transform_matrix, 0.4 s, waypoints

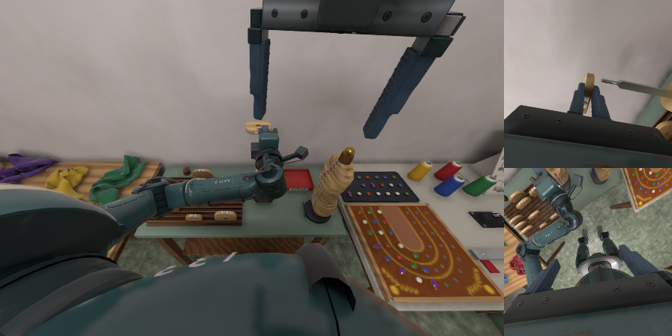R 288 15 1340, 0 0 -100, 0 -100 0, 110. L 540 128 1133, 94 34 -5, -4 -2 -100, 13. Base. Head 18 46. Camera 106 25 1433, 66 22 -72, 32 -95 0
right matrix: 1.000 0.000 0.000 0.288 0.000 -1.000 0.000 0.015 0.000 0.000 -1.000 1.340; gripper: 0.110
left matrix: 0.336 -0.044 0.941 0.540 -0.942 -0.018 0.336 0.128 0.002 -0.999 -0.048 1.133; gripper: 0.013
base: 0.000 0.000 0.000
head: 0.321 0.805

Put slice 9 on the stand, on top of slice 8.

right matrix: 1.000 0.000 0.000 0.288 0.000 -1.000 0.000 0.016 0.000 0.000 -1.000 1.340
left matrix: 0.327 0.000 0.945 0.553 -0.945 -0.003 0.327 0.097 0.003 -1.000 -0.001 1.126; gripper: 0.008
